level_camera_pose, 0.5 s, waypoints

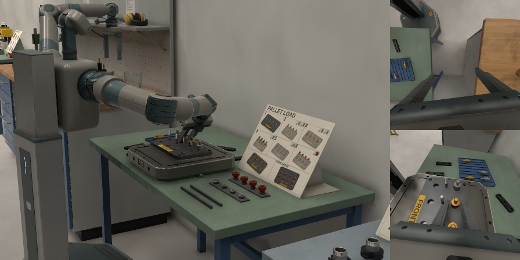R -43 593 2250, -34 71 62, 88 0 48, 36. L -461 309 2979, 0 100 0, -63 0 78, 128. Base. Camera 703, 0 24 97, 100 0 0
R489648812466571562588500548036 L385577995500600500437500578128 B500500500

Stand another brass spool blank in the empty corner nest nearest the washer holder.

R488636818462581545576500565036
